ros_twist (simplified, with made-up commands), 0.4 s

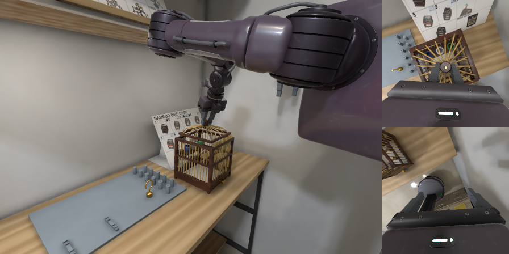R 440 -315 412, 0 0 -100, 0 -100 0, 110. L 557 63 284, 41 -3 -91, -8 -100 0, 27. Base. Camera -111 544 487, 83 -50 -27, -51 -86 4

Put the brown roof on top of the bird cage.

right_twist: {linear: {x: -0.001, y: 0.002, z: 0.001}, angular: {x: 0.00, y: 0.00, z: 0.00}}
right_gripper: {position: 0.110}
left_twist: {linear: {x: 0.005, y: -0.016, z: -0.009}, angular: {x: 0.00, y: 0.00, z: 0.00}}
left_gripper: {position: 0.000}
cmd_vel: {linear: {x: 0.000, y: 0.000}, angular: {z: 0.000}}
